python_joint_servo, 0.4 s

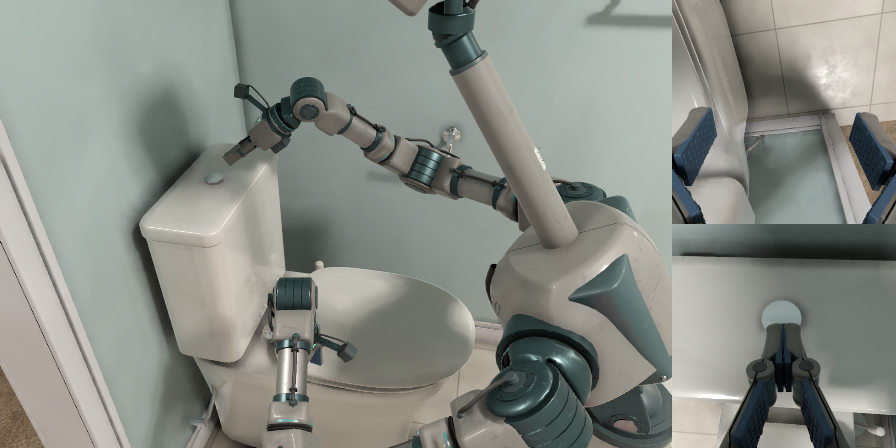R joints 113 24 -42 81 47 -82 -157, 820 -151 855, 76 22 -61, 27 -96 -1, 0. L joints 85 26 -54 111 62 -115 67, 539 103 549, 0 0 -100, 0 100 0, 96. Torso joints 11. Base. Camera 161 719 1411, 36 -74 -57, -91 -41 -3
right.servo_j([1.978, 0.422, -0.742, 1.412, 0.813, -1.434, -2.740])
right.gripper.move(0.000)
left.servo_j([1.490, 0.457, -0.934, 1.930, 1.081, -2.014, 1.170])
left.gripper.move(0.096)
torso.move(0.011)
base.move(0.000, 0.000, 0.000)

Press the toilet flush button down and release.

right.servo_j([2.000, 0.355, -0.765, 1.258, 0.791, -1.354, -2.792])
